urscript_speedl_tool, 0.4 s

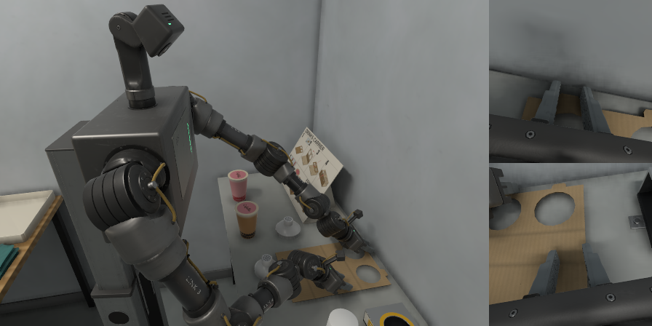R 289 826 701, 71 66 24, 33 -1 -94, 33. L 429 848 878, 76 64 12, 15 0 -99, 29. Base. Camera 863, -2 47 88, 100 4 0

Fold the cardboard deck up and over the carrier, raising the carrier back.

speedl(in_tool([-0.141, -0.067, -0.158, 0.33, -0.03, -0.27]), a=5) # right
rq_move(179) # right
speedl(in_tool([0.000, 0.000, 0.000, 0.00, 0.00, 0.00]), a=5) # left
rq_move(255) # left
set_base([0.000, 0.000, 0.000])
